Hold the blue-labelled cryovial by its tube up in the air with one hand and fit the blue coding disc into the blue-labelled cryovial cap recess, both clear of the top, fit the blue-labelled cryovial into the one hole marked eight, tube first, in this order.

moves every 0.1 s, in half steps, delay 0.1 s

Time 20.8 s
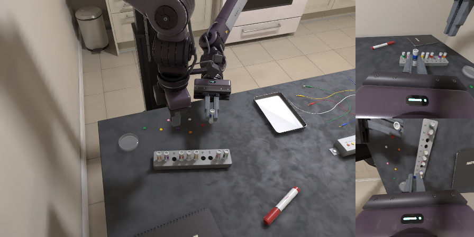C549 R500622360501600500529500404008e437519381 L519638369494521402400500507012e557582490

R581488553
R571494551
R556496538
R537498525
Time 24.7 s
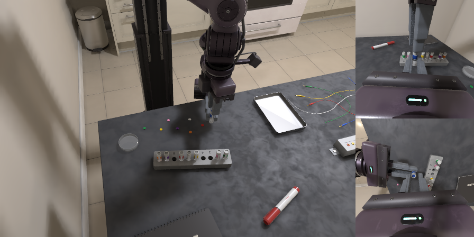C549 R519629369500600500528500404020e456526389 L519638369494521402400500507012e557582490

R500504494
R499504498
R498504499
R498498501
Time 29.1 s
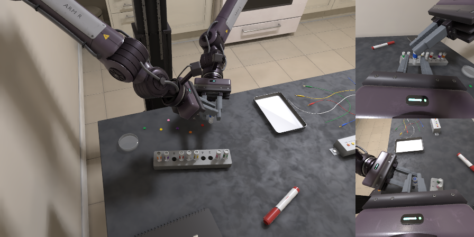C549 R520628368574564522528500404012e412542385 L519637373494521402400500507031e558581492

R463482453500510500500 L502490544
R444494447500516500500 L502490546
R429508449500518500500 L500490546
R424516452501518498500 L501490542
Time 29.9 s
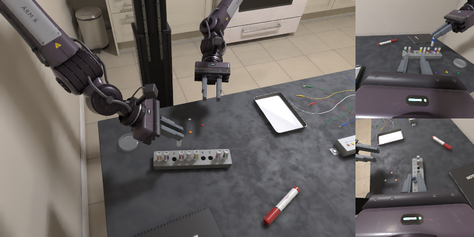C549 R495632348577564505506500400012e397542389 L520634386494521402400500507031e563577502

R490506491500504500500
hold
hold
hold
hold
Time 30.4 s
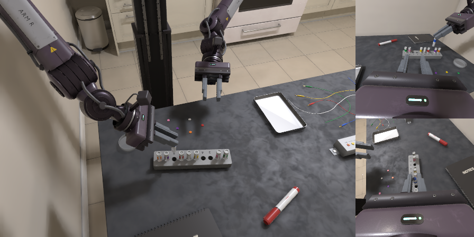C549 R494633347577564504505500400012e396542389 L520634386494521402400500507031e563577502

hold
R501498502
hold
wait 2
R499514504
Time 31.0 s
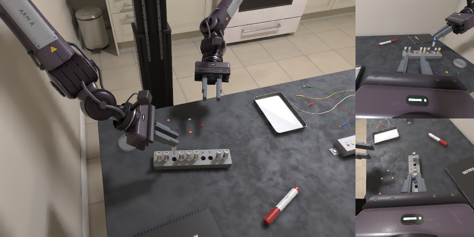C549 R494633347577564504505500400012e396542389 L520634386494521402400500507031e563577502

R499530504
R501538504
R501540502
R499530502
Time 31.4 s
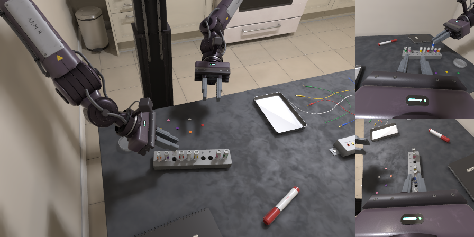C549 R494642347577564504505501400012e401547390 L520634386494521402400500507031e563577502

R499518504
R499510502
R499508502
hold
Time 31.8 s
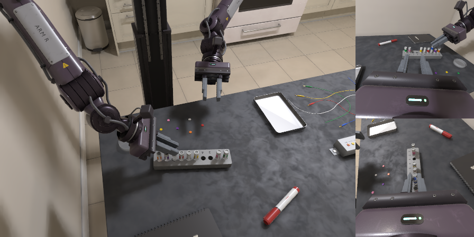C549 R494644347577564504505500400012e403548390 L520634386494521402400500507031e563577502

R499504504
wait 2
R499502504
hold
R499502504
R499502502
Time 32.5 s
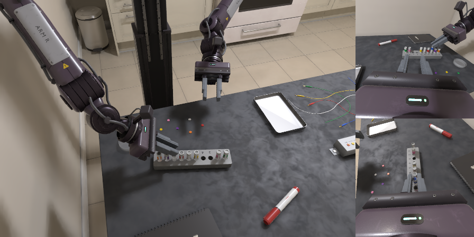C549 R494645347577564504505500400012e403549390 L520634386494521402400500507031e563577502

hold
R499500504
hold
hold
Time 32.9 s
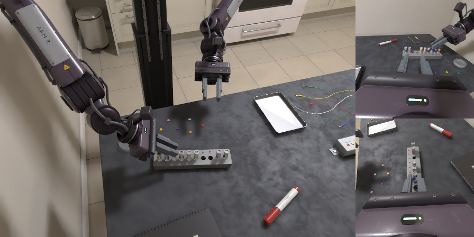C549 R494645347577564504505500400012e403549390 L520634386494521402400500507031e563577502

R499506502
R499512502
R499512502
R499506502
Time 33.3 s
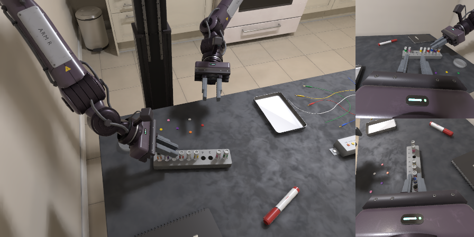C549 R494648347577564504505501400012e405550391 L520634386494521402400500507031e563577502

R499502502
hold
hold
R499498502500500500513
hold
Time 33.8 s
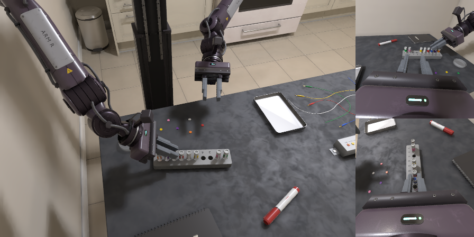C549 R494648347577564504505501400012e405551391 L520634386494521402400500507031e563577502

hold
hold
hold
R499498502
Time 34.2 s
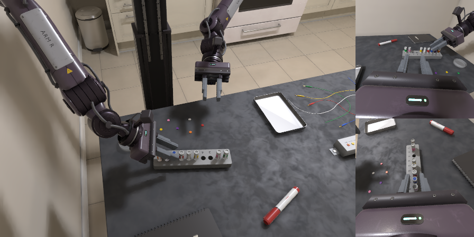C549 R494648347577564504505501400025e405551391 L520634386494521402400500507031e563577502

R499486502
R499466502
R494442500498500499530
R483424502
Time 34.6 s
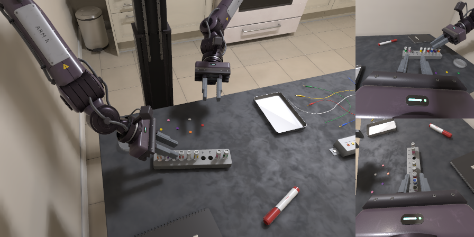C549 R493641347577564504505500400025e400546390 L520634386494521402400500507031e563577502

R475422501
R470434502
R477456502
hold
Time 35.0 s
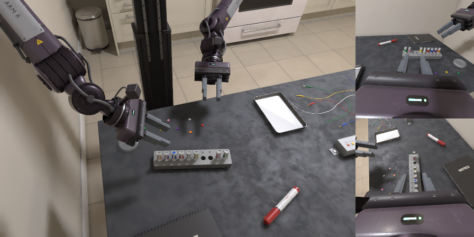C549 R487627347577564503505500400055e389538390 L520634386494521402400500507031e563577502

R500496500
hold
R501498502
hold
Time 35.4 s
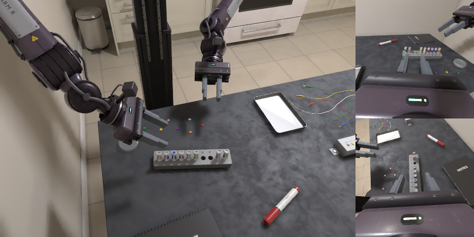C549 R488627347577564504505500400055e389538390 L520634386494521402400500507031e563577502

hold
hold
hold
hold
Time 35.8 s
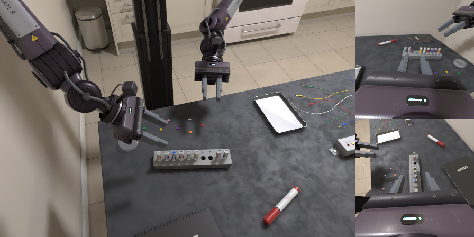C549 R487627347577564504505500400055e389538390 L520634386494521402400500507031e563577502

hold
hold
hold
hold
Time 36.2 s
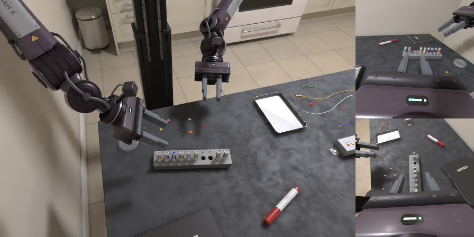C549 R487627347577564504505500400055e389538390 L520634386494521402400500507031e563577502

done
